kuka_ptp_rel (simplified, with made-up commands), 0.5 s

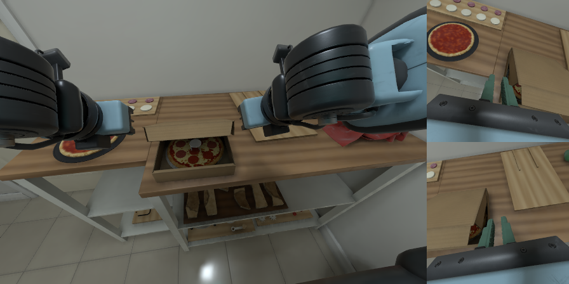R joints 141 42 -87 131 -111 93 82, 495 -149 166, 69 -2 -73, 6 -99 8, 16. L joints 144 44 -89 131 -110 92 89, 496 161 169, 68 3 -73, 4 -100 0, 16. Torso joints 348. Base. Camera 216 -11 374, 72 -10 -68, -13 -99 0

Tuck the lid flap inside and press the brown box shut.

R: PTP_REL {A1 4.42, A2 -9.00, A3 1.77, A4 -9.97, A5 10.14, A6 1.55, A7 -33.16}
R: GRIP(28.9)
L: PTP_REL {A1 -1.07, A2 -6.96, A3 1.91, A4 -20.69, A5 11.06, A6 -3.80, A7 -20.58}
L: GRIP(0.0)
